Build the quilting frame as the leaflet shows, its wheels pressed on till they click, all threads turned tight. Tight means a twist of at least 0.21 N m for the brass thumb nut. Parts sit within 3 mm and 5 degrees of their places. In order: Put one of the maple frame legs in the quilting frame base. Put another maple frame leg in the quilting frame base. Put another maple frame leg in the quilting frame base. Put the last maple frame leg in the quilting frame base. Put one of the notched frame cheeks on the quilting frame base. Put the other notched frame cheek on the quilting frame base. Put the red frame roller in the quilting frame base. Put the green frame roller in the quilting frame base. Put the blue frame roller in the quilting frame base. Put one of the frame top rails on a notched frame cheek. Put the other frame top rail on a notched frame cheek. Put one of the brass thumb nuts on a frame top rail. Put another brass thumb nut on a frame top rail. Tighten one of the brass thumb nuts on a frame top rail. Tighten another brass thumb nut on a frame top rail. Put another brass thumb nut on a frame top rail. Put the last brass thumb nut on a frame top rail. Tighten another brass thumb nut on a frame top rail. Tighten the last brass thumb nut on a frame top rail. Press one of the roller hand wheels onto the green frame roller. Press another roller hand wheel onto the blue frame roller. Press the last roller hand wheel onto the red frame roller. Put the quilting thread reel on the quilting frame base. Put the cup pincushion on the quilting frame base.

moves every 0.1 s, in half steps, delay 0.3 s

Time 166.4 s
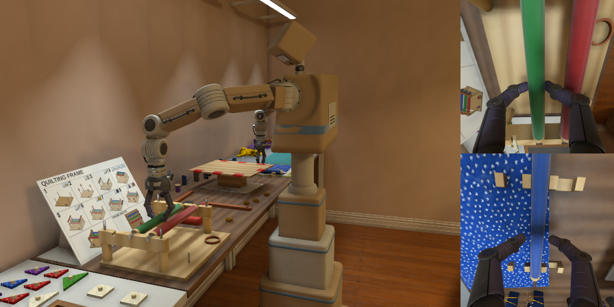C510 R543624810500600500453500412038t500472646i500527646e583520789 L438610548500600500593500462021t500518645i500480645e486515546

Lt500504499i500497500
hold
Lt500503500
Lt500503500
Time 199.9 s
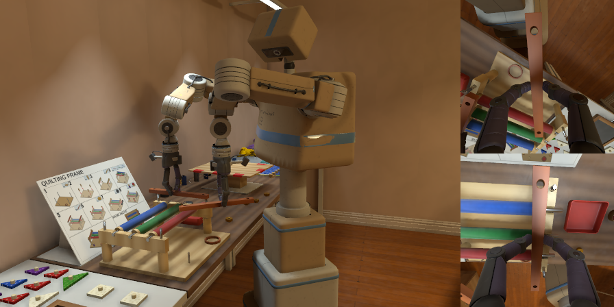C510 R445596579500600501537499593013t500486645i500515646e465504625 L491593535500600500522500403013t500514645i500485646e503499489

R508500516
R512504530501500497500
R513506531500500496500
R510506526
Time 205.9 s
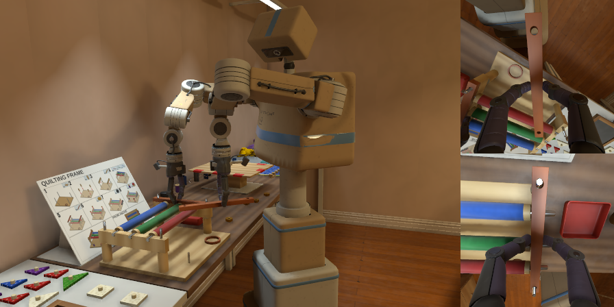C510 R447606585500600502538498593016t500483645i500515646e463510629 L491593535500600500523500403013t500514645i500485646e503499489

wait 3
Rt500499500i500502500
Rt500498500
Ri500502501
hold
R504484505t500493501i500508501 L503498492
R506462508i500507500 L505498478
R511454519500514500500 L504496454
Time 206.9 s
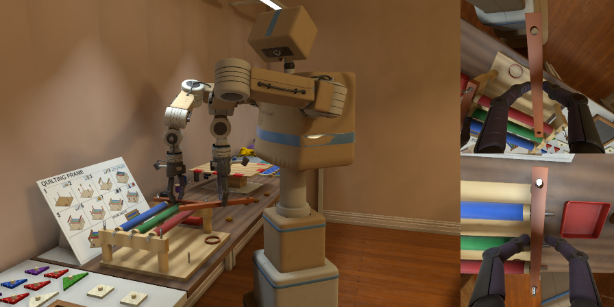C510 R447606585500600502538498593025t500479646i500520646e463510629 L491593535500600500523500403013t500514645i500485646e503499489

R519462535500540500500 L505496427
R527478551500562500500 L507498403500498500500
R531492565499576498500e489496570 L508498383
R534500570499580498500e494494565 L507498372498498501500
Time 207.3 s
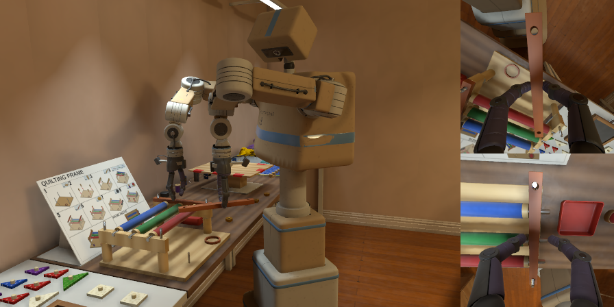C510 R448600587499600502541499591038t500473646i500527647e462506632 L492593530500600500523500403013t500514645i500485646e505499485

R536502569500582500500e496500569 L507496368
R535504568500582500500e499510563 L506496370499498503500
R535506568502582499500e501504562 L507498372
R534504570502582499500e506496557 L506498370498498501500
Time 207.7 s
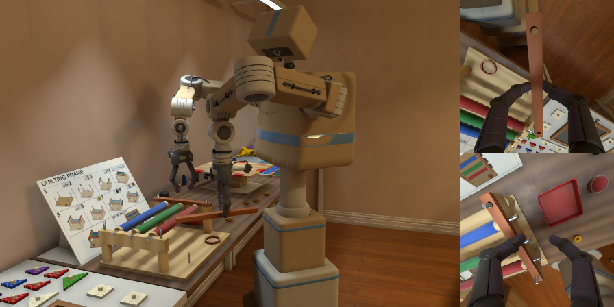C510 R453598599500600501580499560039t500472646i500528647e460504646 L493593507500600500524500403013t500514645i500485646e518500466

R534504570500582500500e509500560 L506498370
R534504570500580500500 L504496371496498502500
R534504570499580498500 L505496373
R535506572499582498500 L506496375e528502489
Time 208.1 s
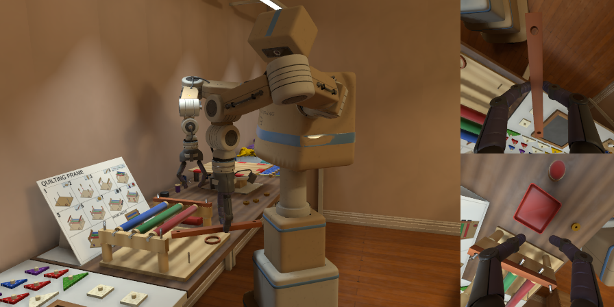C510 R460599613500600501600500506039t500472646i500528647e460505660 L494593479499600501525501403013t500514645i500485646e535501452

R536506569500582500500 L504496385498498501500e513496496
R535504568500578500500 L503496401
R531504565502574499500 L502494426
R528504558502564499500 L501494455496500502500
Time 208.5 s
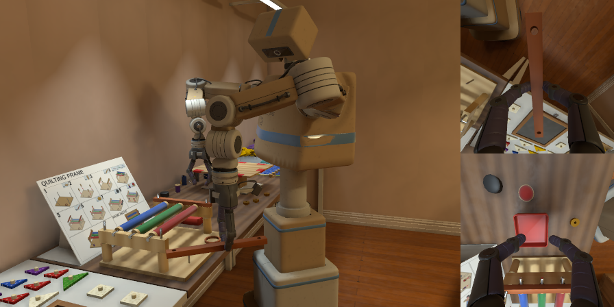C510 R467601628500600500587500450039t500472646i500528647e464507675 L495593452498600501526501403013t500514645i500485646e545503448

R522502545500550500500
R515500526500530500500 L500496500
R506500513
hold
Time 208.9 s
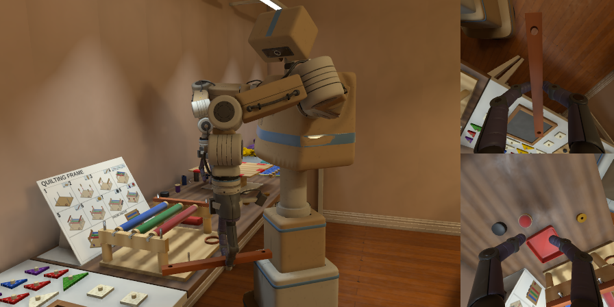C510 R473602640500600500550500413039t500472646i500528647e469509688 L496593436498600500527501404013t500514645i500485646e546503447

R501498502500500500500
R503498501
hold
hold
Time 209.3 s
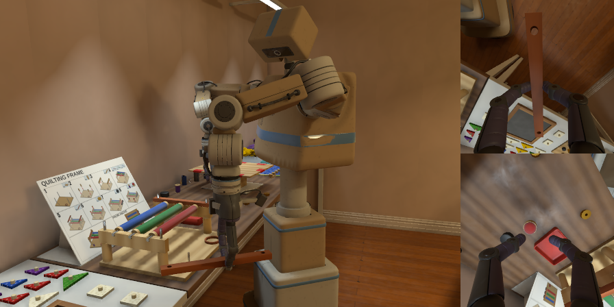C510 R475602644500600500537500407039t500472646i500528647e472510691 L495593435498600499527500404013t500514645i500485646e546503447

hold
L502496504
L501496506
hold
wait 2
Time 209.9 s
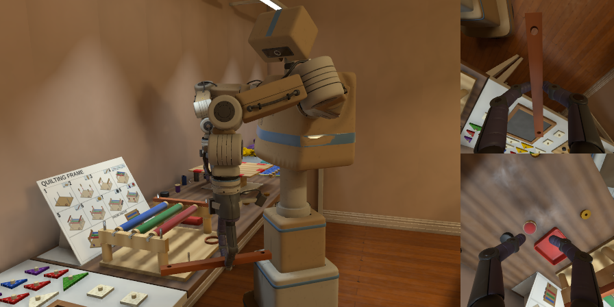C510 R475602644500600500537500407039t500472646i500528647e472510691 L495593436498600499527500404013t500514645i500485646e546503447

B500500498
B499498490
B497496478
B495494465
B493493453
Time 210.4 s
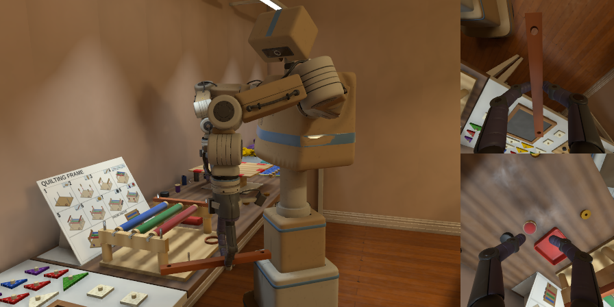C510 R475602644500600500537500407039t500472646i500528647e472510691 L495593436498600499527500404013t500514645i500485646e546503447

B491491441
B490490433
B490489427
B489489422
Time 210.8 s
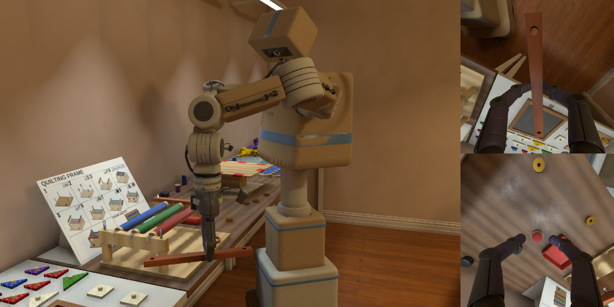C510 R482602654500600500528500404039t500472646i500528647e484510702 L482593445497600500517500402013t500514645i500485646e534503452

B489488422
B488488420
B489488423
B490489430
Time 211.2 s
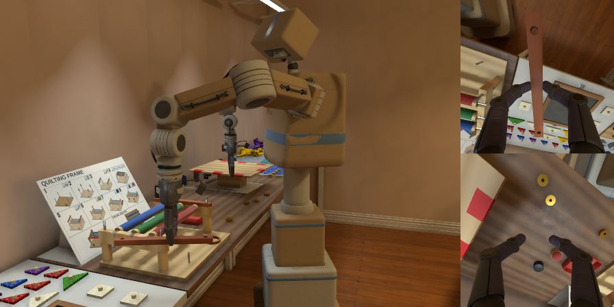C510 R501602673500600500508500400039t500472646i500528647e512510719 L459593468498600500497500400013t500514645i500485646e511503464

B491491438
B492492446
B494494458
B496495471
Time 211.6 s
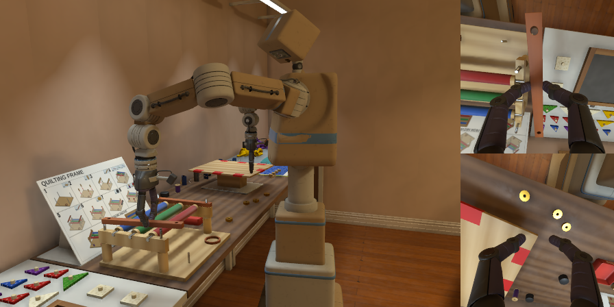C510 R525602689500600500486500401039t500472646i500528647e546510731 L439593498498600501475500403013t500514645i500485646e489503483

B498498485
hold
hold
hold
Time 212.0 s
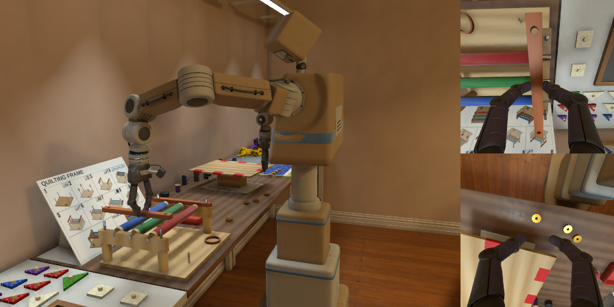C510 R540602695500600500474500404039t500472646i500528647e567510735 L431593517498600501463500407013t500514645i500485646e478503496

hold
hold
R503502501 L503498501
R503516501500506500500 L504510498
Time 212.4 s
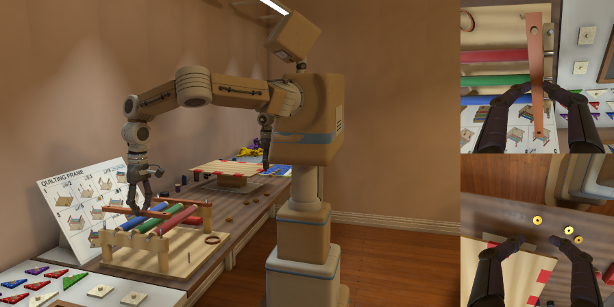C510 R541602695500600500473500404039t500472646i500528647e568510735 L430593518498600501462500407013t500514645i500485646e477503496

R502534499500512500500 L505520496e495524503
R502558499500518500500 L505516496
R503576501500522500500
R501580502501524502500
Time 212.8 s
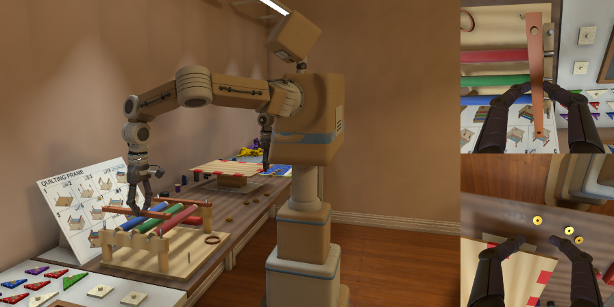C510 R541604695500600500471500404039t500472646i500528647e567511735 L430594518498600501462500407013t500514645i500485646e477503496

R501574502501522502500
R503556501499518503500
R502536499499512503500
R502518499
